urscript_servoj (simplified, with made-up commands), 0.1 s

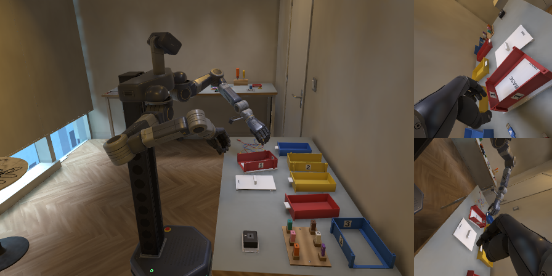R joints 100 80 -74 107 128 -81 -91, 362 -314 1092, 42 14 -90, -4 99 13, 0, tips 9 49 117, 19 40 121, 2 53 126, -12 51 122, -28 53 109. L joints 47 98 -117 97 84 -12 -17, 554 127 959, 41 1 -91, -39 91 -16, 33, tips 15 -23 124, 21 -71 125, 4 -71 125, -13 -71 121, -27 -74 109. Torso joints 610. Base. Camera 461 -1376 1570, -13 92 -36, 99 13 -4
right: servoj([1.7502, 1.4036, -1.2883, 1.8681, 2.2419, -1.4165, -1.5890])
right: rq_move(255)
right: set_thumb([0.009, 0.049, 0.117])
right: set_index([0.019, 0.040, 0.121])
right: set_middle([0.002, 0.053, 0.126])
right: set_ring([-0.012, 0.051, 0.122])
right: set_little([-0.028, 0.053, 0.109])
left: servoj([0.8239, 1.7022, -2.0474, 1.6901, 1.4640, -0.2025, -0.2904])
left: rq_move(167)
left: set_thumb([0.015, -0.023, 0.124])
left: set_index([0.021, -0.071, 0.125])
left: set_middle([0.004, -0.071, 0.125])
left: set_ring([-0.013, -0.071, 0.121])
left: set_little([-0.027, -0.074, 0.109])
set_torso([0.610])
set_base([0.000, 0.000, 0.0000])

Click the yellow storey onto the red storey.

right: servoj([1.7502, 1.4063, -1.2856, 1.8704, 2.2437, -1.4166, -1.5858])
right: rq_move(253)
right: set_thumb([0.012, 0.046, 0.118])
right: set_index([0.023, 0.045, 0.123])
right: set_middle([0.004, 0.047, 0.123])
right: set_ring([-0.013, 0.051, 0.122])
left: servoj([0.8879, 1.5675, -1.9225, 1.7338, 1.0302, -0.3475, 0.0926])
left: set_thumb([0.016, -0.023, 0.124])
left: set_middle([0.004, -0.070, 0.125])
set_base([0.000, 0.000, 0.0001])
